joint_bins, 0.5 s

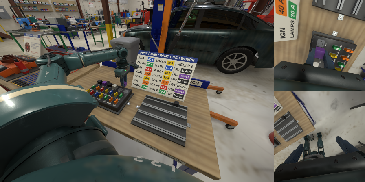R joints 153 35 -120 87 -42 105 -135, 393 -200 440, 0 0 -100, 0 -100 0, 110. L joints 88 80 -88 94 90 -90 -58, 417 482 116, 0 0 -100, -95 -32 0, 27. Torso joints 351. Base. Head 43 40. Camera 91 58 489, 56 52 -64, 68 -73 0

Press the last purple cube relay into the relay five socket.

128 128 128 128 128 128 128 255 117 138 125 121 127 143 111 0 128 128 128 128 128 128
